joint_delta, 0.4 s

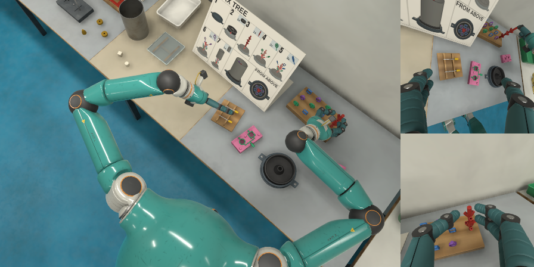R joints 101 65 -68 112 -155 98 5, 663 -264 160, 80 -44 -41, -49 -87 -1, 26, tips 0 -22 145, 12 21 147, -12 21 147. L joints 89 83 -38 120 -78 65 -39, 504 139 182, 32 -56 -77, -26 -83 49, 126, tips 0 73 146, 12 -71 147, -12 -72 147. Torso joints 379. Base. Camera 67 -38 1236, 28 16 -95, 46 -89 -1

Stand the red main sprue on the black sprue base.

R496500497482495481493501t500500500i500499500m500499500 L339630589457672366374500t500500500i500500500m500500500 B500500500
